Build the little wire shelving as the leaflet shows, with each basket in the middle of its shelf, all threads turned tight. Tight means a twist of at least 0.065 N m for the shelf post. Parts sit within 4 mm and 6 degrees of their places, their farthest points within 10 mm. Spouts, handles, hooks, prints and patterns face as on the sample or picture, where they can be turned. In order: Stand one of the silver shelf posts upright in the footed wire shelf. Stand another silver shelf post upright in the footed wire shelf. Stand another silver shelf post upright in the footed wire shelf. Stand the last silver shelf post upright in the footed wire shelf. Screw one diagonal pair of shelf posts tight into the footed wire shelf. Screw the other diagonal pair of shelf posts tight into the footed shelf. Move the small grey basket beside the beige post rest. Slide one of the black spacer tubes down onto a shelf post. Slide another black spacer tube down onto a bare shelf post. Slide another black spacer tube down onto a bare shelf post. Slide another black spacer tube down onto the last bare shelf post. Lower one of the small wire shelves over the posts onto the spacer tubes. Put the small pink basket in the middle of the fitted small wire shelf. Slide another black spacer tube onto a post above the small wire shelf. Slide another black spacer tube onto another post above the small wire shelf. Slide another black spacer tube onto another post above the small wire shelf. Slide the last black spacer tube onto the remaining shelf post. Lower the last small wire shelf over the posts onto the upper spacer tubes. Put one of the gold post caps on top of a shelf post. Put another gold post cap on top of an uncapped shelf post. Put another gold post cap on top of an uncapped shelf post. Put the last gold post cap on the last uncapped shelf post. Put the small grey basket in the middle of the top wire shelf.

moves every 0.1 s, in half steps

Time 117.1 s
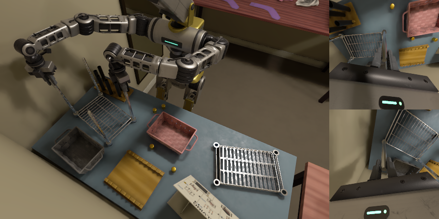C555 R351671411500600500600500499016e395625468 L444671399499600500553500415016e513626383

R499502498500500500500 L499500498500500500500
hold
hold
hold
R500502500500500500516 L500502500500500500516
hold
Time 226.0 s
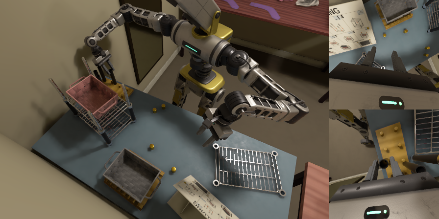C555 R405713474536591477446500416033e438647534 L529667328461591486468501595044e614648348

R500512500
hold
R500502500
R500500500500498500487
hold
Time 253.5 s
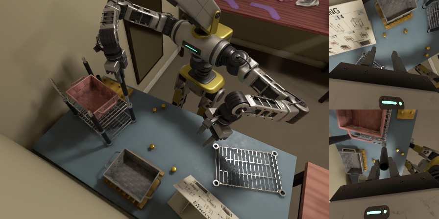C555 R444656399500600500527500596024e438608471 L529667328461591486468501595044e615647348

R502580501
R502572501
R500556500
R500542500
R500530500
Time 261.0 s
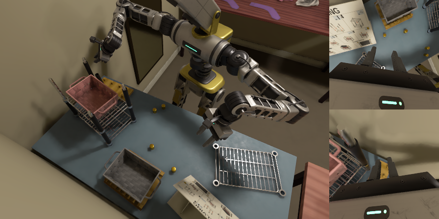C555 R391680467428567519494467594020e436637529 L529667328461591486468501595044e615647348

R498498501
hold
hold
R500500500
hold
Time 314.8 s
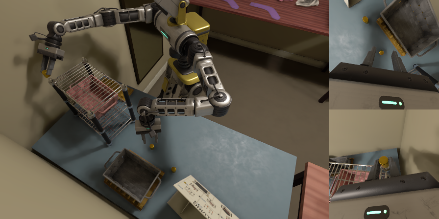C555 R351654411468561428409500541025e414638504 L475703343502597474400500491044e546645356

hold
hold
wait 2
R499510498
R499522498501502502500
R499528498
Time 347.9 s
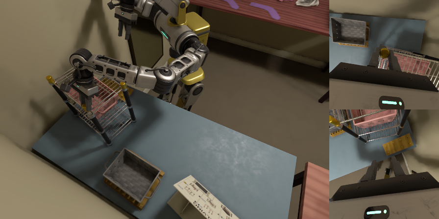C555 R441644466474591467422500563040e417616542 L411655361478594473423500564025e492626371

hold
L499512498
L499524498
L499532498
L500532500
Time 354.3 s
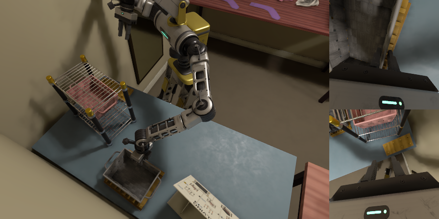C555 R441644466474591467422500563040e417616542 L462734329489598484554519582020e533654355

L500498500500500500497
hold
L500500500500500500497
hold
L500500500500500500497
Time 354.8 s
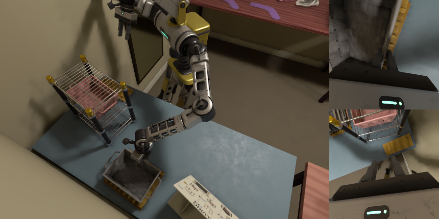C555 R441644466474591467422500563040e417616542 L462734329489598484554519582011e533654355

hold
L498500501500500500497
hold
L500500500500500500497
hold
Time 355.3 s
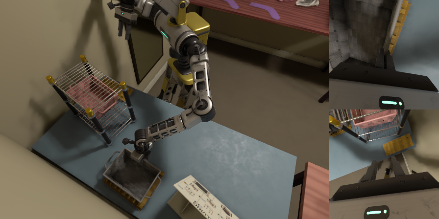C555 R441644466474591467422500563040e417616542 L462734329489598484554519582004e533654355

hold
hold
L500484500
L500466500500500500507
L500446500
L498434501
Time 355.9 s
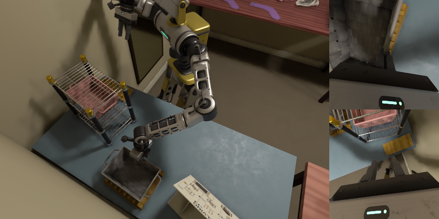C555 R441644466474591467422500563040e417616542 L462727329490598485554519582004e535652355

L499420502
L498410509e514470498
L496402514498502501500e510468497
L494398516
L493396519
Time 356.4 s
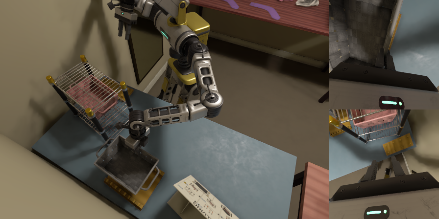C555 R441644466474591467422500563040e417616542 L461699333489598484554519582004e538644355

L491394521500502500500
L488396524
L485398527
L484398530500502500500e474464503
L482400532
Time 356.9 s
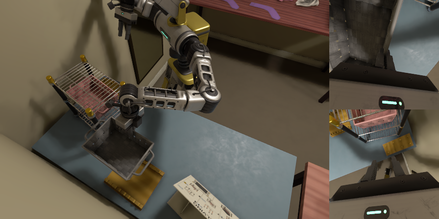C555 R441644466474591467422500563040e417616542 L457670340489598485556519581004e533637355

L479402537500502500500
L475406543
L468410549498504501500
L462416557e452448520
L456428565500504500500e454436528
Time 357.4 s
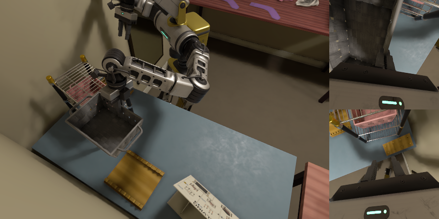C555 R441644466474591467422500563040e417616542 L449645354489598485558519579004e521625359

L452438572501504502500e458428535
L447454577499504502500e457436539
L445468584e444456539
L442484587500504500500e440474538
L440498590e441478540
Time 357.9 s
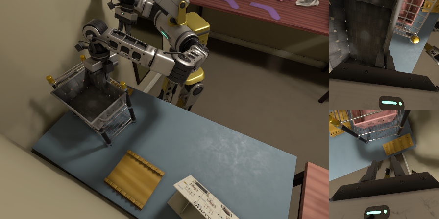C555 R441644466474591467422500563040e417616542 L434636376489598485561518577004e506611369

L442506589501504502500
L445510591
L447514592
L449518591500502500500
L452520593500504500500e447496555
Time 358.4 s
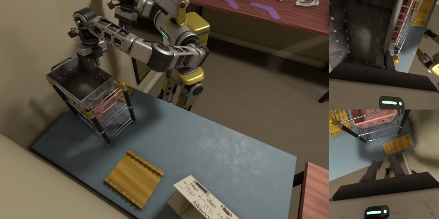C555 R441644466474591467422500563040e417616542 L419640402489598486562518576004e490609381

L454522592e450496558
L459524582499502502500
L468528569
L481528543
L491526519
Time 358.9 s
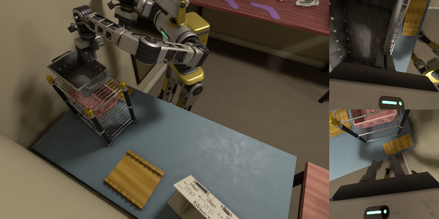C555 R441644466474591467422500563040e417616542 L410648420488598486563519575004e478610394

L498516507
hold
hold
hold
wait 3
L499508498
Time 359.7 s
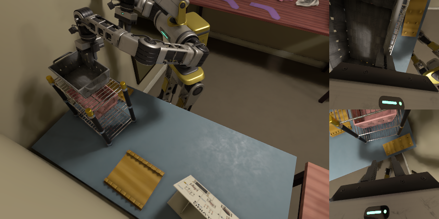C555 R441644466474591467422500563040e417616542 L410649420488598486563519575004e478611394

L501516498
L501520498
L499520498
L500518500
L500516500
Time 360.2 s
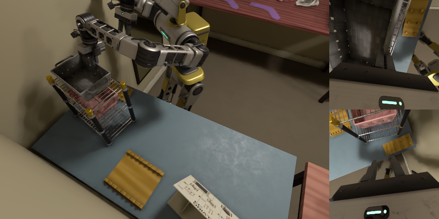C555 R441644466474591467422500563040e417616542 L410654420488598486563519575004e478613392

hold
hold
hold
L500502500500500500522
hold
hold
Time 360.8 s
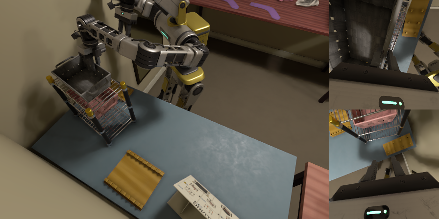C555 R441644466474591467422500563040e417616542 L410655420488598486563519575026e478614391

hold
hold
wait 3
L501484504e505488505
L504466505e505478511
L507448509
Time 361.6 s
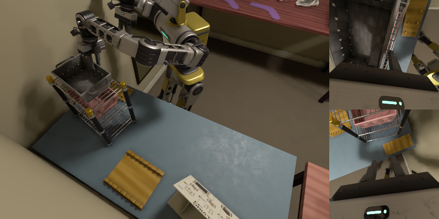C555 R441644466474591467422500563040e417616542 L410652421487598486563519575026e478611393

L509436510501498502500
L505422509507482510500
L499410504516466518500
L496408501521460521500e523464508
L494418500520462519500
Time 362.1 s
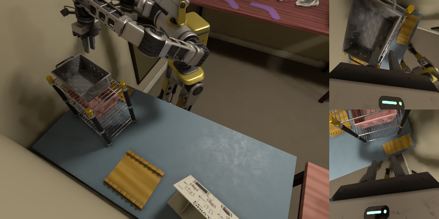C555 R441644466474591467422500563040e417616542 L411630422478597492544517588026e482603396

L494438500512476513500
L496460501505490505500
L500482500502496501500
L500496500
hold
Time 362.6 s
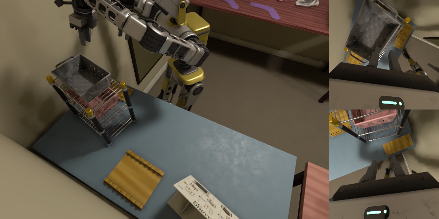C555 R441644466474591467422500563040e417616542 L410620422473596495532513594026e483600398

hold
hold
hold
hold
hold
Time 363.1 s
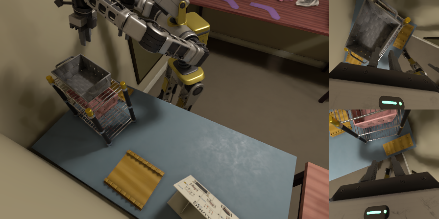C555 R441644466474591467422500563040e417616542 L410620422473596495532513594026e483600398

hold
hold
hold
hold
hold
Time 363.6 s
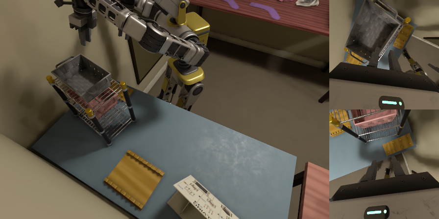C555 R441644466474591467422500563040e417616542 L410620422473596495532513594026e483600398

done
